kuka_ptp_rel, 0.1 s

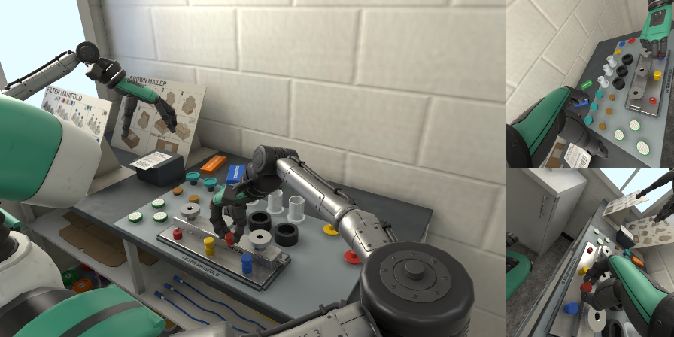R joints 114 45 -97 107 119 -58 -31, 445 -30 102, 0 0 -100, 4 100 0, 17, tips 15 32 124, 24 64 125, 6 64 125, -10 41 57, -21 41 51. L joints 129 69 -92 94 110 -78 -9, 516 287 248, 0 0 -100, -78 63 0, 96, tips 15 12 123, 21 -106 124, 4 -106 125, -13 -107 122, -28 -104 102. Torso joints 219. Base. Camera -7 -434 564, 71 54 -45, 59 -81 -2

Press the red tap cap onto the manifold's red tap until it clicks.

R: PTP_REL {A1 0.05, A2 -4.21, A3 -0.03, A4 -1.84, A5 -0.73, A6 1.28, A7 2.38}
R: GRIP(1.8)
